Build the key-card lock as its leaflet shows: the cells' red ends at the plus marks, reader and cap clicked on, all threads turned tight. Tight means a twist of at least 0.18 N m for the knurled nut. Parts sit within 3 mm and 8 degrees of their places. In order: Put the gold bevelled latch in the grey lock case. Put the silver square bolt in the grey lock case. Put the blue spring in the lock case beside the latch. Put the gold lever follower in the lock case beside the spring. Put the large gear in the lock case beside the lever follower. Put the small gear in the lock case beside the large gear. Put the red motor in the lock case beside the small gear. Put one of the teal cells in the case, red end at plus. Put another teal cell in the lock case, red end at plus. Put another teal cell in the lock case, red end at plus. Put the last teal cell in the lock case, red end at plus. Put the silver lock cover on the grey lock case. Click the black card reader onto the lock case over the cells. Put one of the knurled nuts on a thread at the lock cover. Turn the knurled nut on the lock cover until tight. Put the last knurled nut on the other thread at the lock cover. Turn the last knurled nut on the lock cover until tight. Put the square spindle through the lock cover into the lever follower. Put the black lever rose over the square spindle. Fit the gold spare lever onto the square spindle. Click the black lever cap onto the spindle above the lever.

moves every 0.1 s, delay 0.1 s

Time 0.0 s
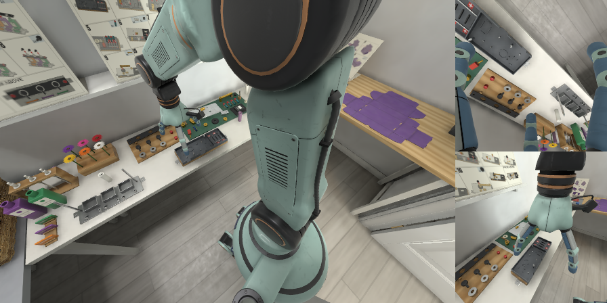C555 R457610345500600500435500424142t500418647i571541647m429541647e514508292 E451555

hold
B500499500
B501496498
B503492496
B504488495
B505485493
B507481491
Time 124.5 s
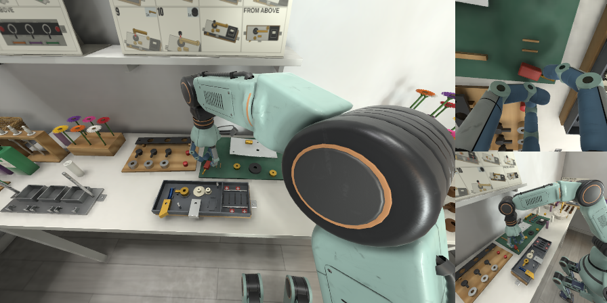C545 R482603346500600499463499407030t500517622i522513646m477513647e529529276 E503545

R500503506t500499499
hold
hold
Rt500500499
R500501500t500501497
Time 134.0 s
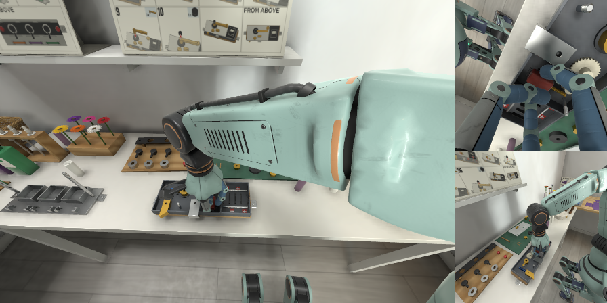C545 R488603300507599489501511599024t500516624i519511648m481510649e544513251 E503545

R501493500t500500499m488504502
R501493499m490504501
R501496499m493504500
Rt500501498m500502499
Rt500500498m506499499
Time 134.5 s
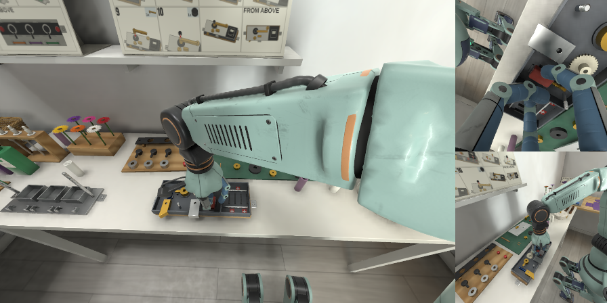C545 R488600299507599488502511599031t500517623i520512649m472514649e545512250 E503545

Ri501500499m506498498
Rt500500499i505503499m495503499
Rt500500498m495503499
Ri505503499m495503499
Rt500500498i506503499m494503499
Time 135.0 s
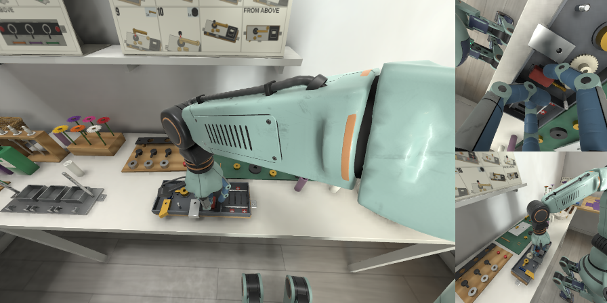C545 R488600299507599488502511599035t500517620i524514648m472516648e545512250 E503545

Ri506503499m494504499
Ri507504499m493504499
Ri508504500
hold
Rt500500501i504502500
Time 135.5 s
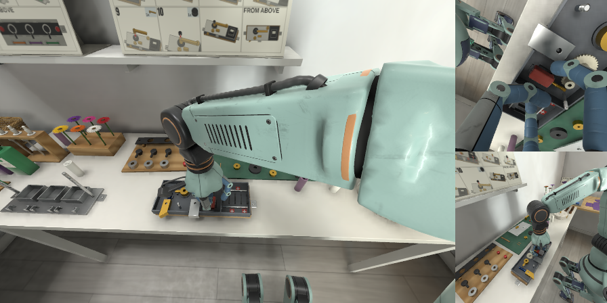C545 R488600299507599488502511599048t500517619i534519647m465520646e545512250 E503545

hold
Rt500500502
Rt500500501
Rt500501498
R501499501501501500500t500500498
R506497504502502500500t500500498
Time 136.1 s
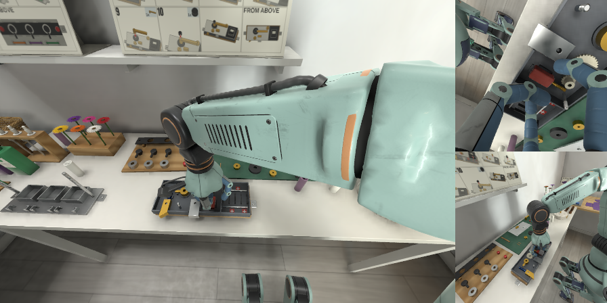C545 R488600299507599489502511599050t500517620i535520647m464521646e545512250 E503545

R513494507502504501500t500500498
R520493510503507501500t500500499
R526493513504510501500
R531493517504513501500
R534493521504516501500
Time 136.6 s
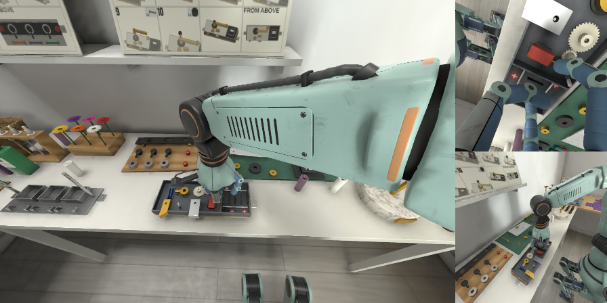C545 R498597305504600493514506599050t500517618i535520647m464521646e551511245 E503545

R538496524503519501500t500500501
R542498526503521501500
R544500528503523500500t500500501
R546501529503524499500t500500501
R547503531502525499500t500500502
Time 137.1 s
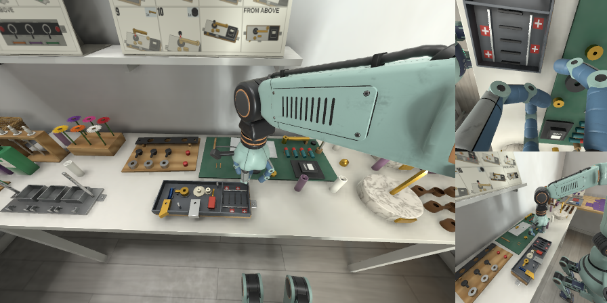C545 R520595319500600498551502586050t500517619i535520647m464521646e553510244 E503545

R548504532502525500500t500500502
R549505533501526500500t500500501
R548506532501526499500t500500498
R548507532501525499500t500500498
R546507532501524499500
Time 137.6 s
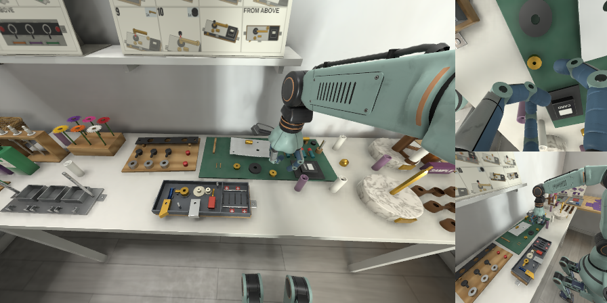C545 R546598336499600499585501553050t500517620i535520647m464521646e553514255 E503545

R545507531501523499500t500500498
R542508529500522499500t500500499
R539508527500520499500
R536508525500518499500
R532507522501515499500
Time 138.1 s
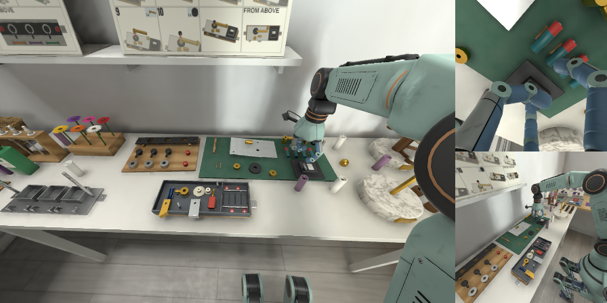C545 R569601352499600499599501514050t500517618i535520647m464521646e558522270 E503545

R527507519501512499500t500500501
R521505515500508499500
R516504511500505499500t500500501
R509502506t500500501
Rt500500502
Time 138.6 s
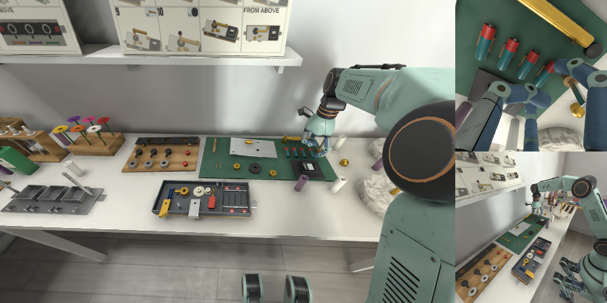C545 R581604361500600499600500497050t500517619i535520647m464521646e563528277 E503545

hold
hold
R499503500501500501500t500500498
R499505500
R500507499501499500500
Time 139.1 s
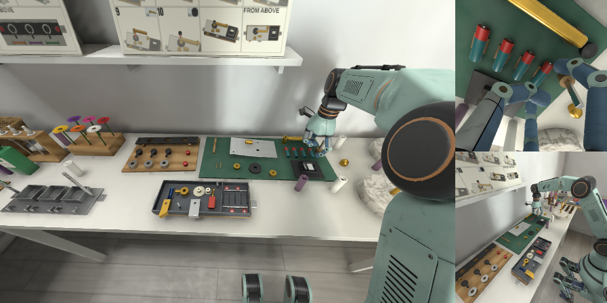C545 R581605361499600500600501497050t500517620i535520647m464521646e563528277 E503545

R500509500t500500499
R499509500
R499508500
R500506500
R500504500t500500501
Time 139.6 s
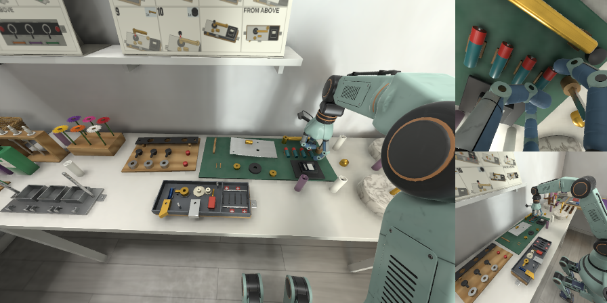C545 R581609361499600501600501498050t500518618i535520647m464521646e563528278 E503545

R500502500
Rt500500501
Rt500500501
Rt500500502
Ri491495500m509495500
Rt500499502m508495501
Ri491495500m508495501
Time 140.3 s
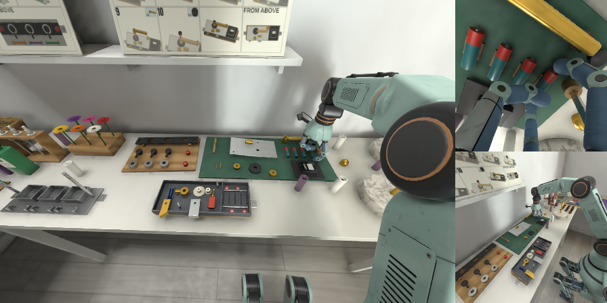C545 R581610361499600501600501498045t500517621i532518647m468518646e563528278 E503545

Rt500500498i490495500m509496500
Ri489496499m511496499
Ri489497499m512497499
Rt500500498
Rt500500499
hold
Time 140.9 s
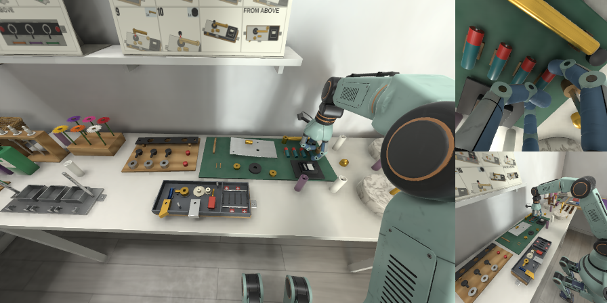C545 R581610361500600501600500498042t500517618i531516649m469516649e562528278 E503545

hold
R500500500
R500497500
R500494500
R499491500
R495489497
R489489493
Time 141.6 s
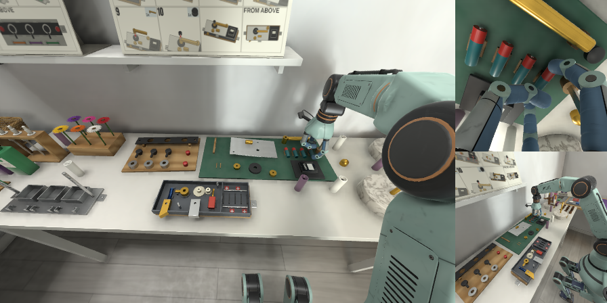C545 R581607360499600501600501498041t500517618i531516649m470515649e562527276 E503545

R482489488
R478489485
R473489483
R469491481
R465492478
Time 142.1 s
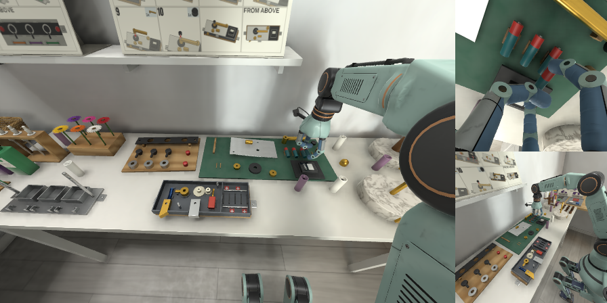C545 R569601353500600501600500498041t500517618i531516649m470515649e557520267 E503545

R462492476
R460493475
R458494474
R456495473
R455495473
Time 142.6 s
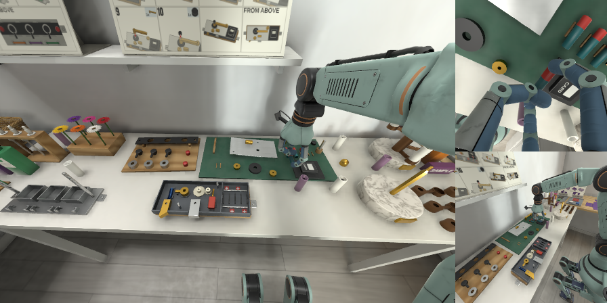C545 R548597339500600501600500498041t500517618i531516649m470515649e553513253 E503545

R455496473500501501500
R455497473501501500500
R455498473501500500500
R455499474501500501500
R457500475502500501500
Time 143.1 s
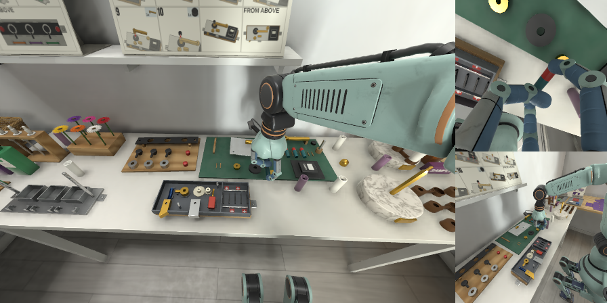C545 R524596324501600503600499497041t500517618i531516649m470515649e553510243 E503545

R460501476502500501500
R462502478503500501500
R465503480503500501500
R469504482503500500500
R474504485503500500500
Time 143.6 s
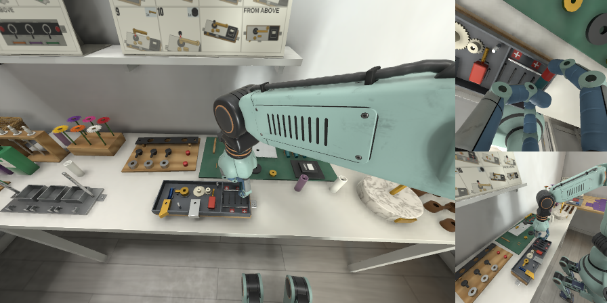C545 R503597312501600509600500497041t500517618i531516649m470515649e554509241 E503545

R479504488503500501500
R485503490503500501500
R492502495
hold
hold
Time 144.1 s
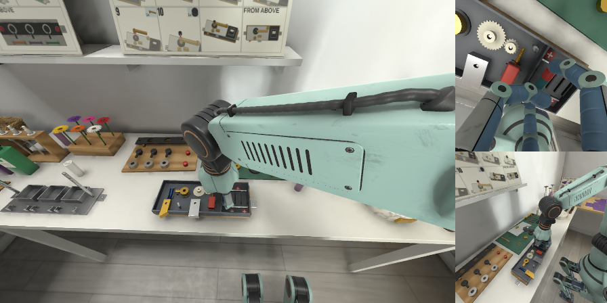C545 R495598307501599514600500497041t500517618i531516649m470515649e554510242 E503545

hold
hold
R500501499
R499503499500499500500
R499505499
R499506500
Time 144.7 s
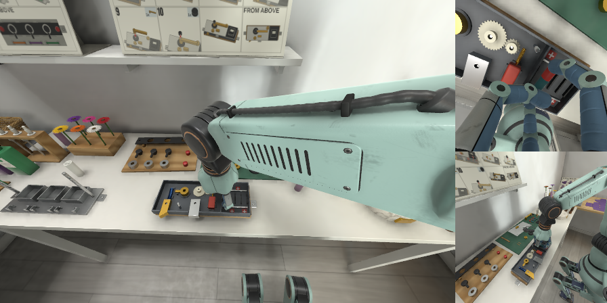C545 R494599307500599514600500498041t500517618i531516649m470515649e554510242 E503545

R500505500
R500504500
R500504500
R500505500
R500504499
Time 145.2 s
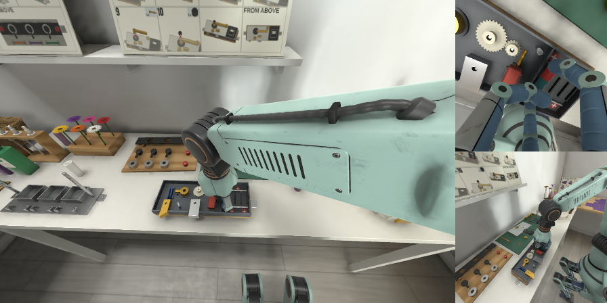C545 R494602307500599514600500498041t500517618i531516649m470515649e553510242 E503545

R500503498
R500503497
R500502498499500500500i487498497m506499499
R499503499496500500500t500500501i486498497m505500500
R500504501493500500500
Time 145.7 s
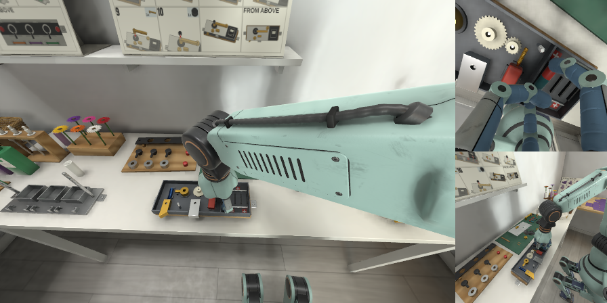C545 R494603306500599512600500498041t500517618i532515649m471514648e552510243 E503545

R500504502493500501500t500500501
R500503502494500501500t500500501
R500500499501500500500t500500502m504500500
R500500498
Rt500499502m506500499
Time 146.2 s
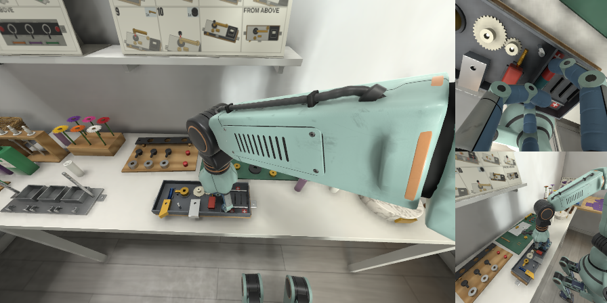C545 R494603306500600505600500498041t500518621i532515649m470515649e551510244 E503545

Rt500500501
Rt500500498i488498497
hold
R500501498499500500500
R500500498t500500498
R500499499m505500500
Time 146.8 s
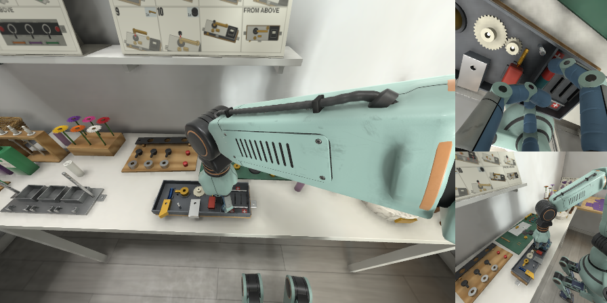C545 R494603306500600505600500498041t500517619i532515649m471515649e551510244 E503545

R500498499i487498497
R500498499
Rt500500501
hold
hold
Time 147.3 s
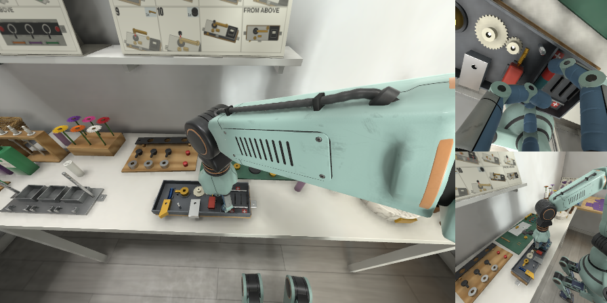C545 R494602306500600505600500498041t500518619i532515649m470515650e551510244 E503545

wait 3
R501500499501500500500
R501500500505500500500
R501500500506499500500
hold
R500501499t500500499
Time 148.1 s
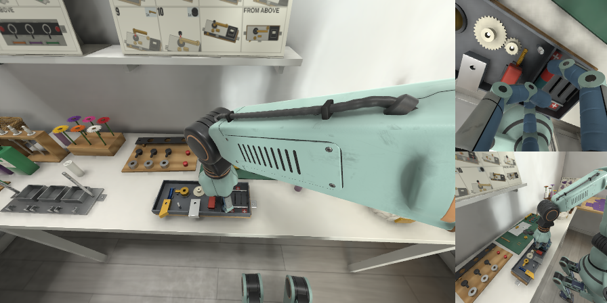C545 R495603307500599511600500499041t500517619i530515649m468515650e553510243 E503545

R500501498
R500501497499500500500
R500501497498500500500m506499499
R500501498496501500500
R500502500493501500500t500500501i487497497m504500500
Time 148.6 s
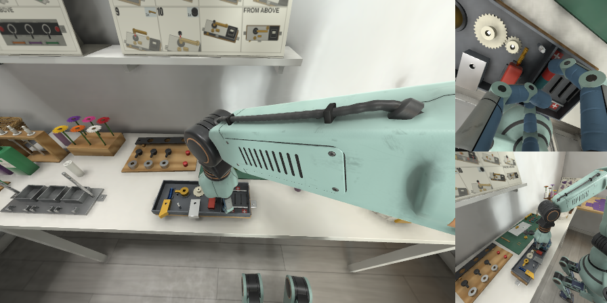C545 R495603306500600510600500500041t500517618i532515649m470515650e552510243 E503545

R500502501492500500500
R500502500493500500500
R500501500495500500500
hold
hold
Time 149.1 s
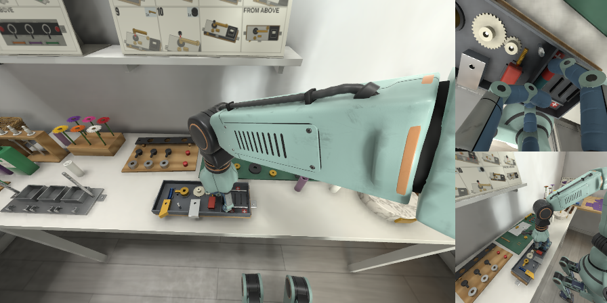C545 R495603307500600500600500499041t500518619i531515649m469515651e549511246 E503545

hold
Rt500500502i511506500m491505500
Rt500500499m489506500
Ri511507500m489506500
R500501499i507505499m494503499
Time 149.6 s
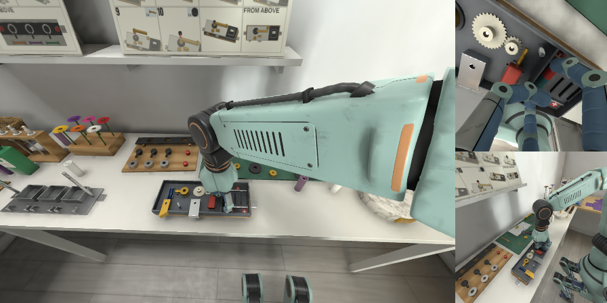C545 R495603306500600499600500499051t500517619i539519649m465518651e549511247 E503545

R500501499i499500500
Ri496498500
Ri493496500m493502500
Ri496498500m492502501
Rt500500501i499499500m493501502
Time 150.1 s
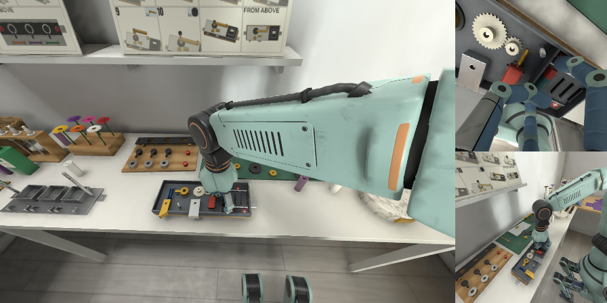C545 R494603306500600499600500499050t500517618i536519648m464519650e549511247 E503545

Rm495500502
Rt500500501m495499501
Rt500500501m494499501
Rt500500501
R500499499t500500502m493500500
R500497499m493500499
R500493499
R502491500t500500498m493501498
R508491504m494502499
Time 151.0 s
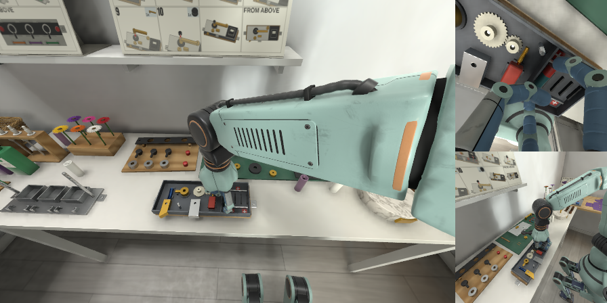C545 R495601306500600499600500499051t500517621i537519648m462518650e550511246 E503545

R515493509t500500498m499502499
R523495514501501501500t500500499i501502500m503502499
R529496517i501502499m504502498
R534497520i501502499
R538499524501500500500
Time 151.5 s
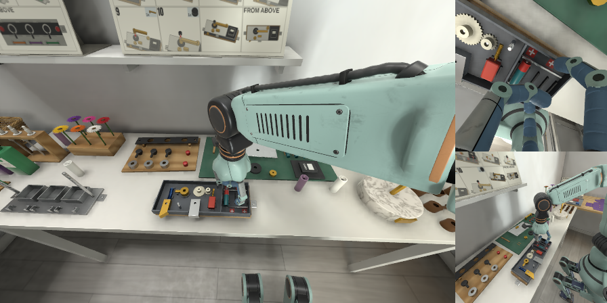C545 R506598313498600500600502499053t500518619i537520648m462521648e552510244 E503545

R542501527i500501499m501501499
R544501528501501501500t500500501
R545503530501501501500
R546504531i500501500
R547505532502501500500t500500502
